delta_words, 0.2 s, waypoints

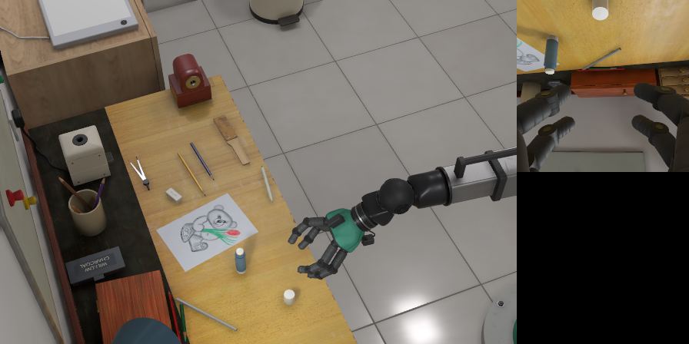R 57 1468 967, -77 61 -18, 23 0 -97, 60, tips 18 -38 146, 18 38 147, -18 38 147, -18 -38 147. Camera 1644, -2 77 63, 100 3 0

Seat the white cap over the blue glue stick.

R down 24 tipleft 1 open 1t500500500i500500500m500500500r500500500
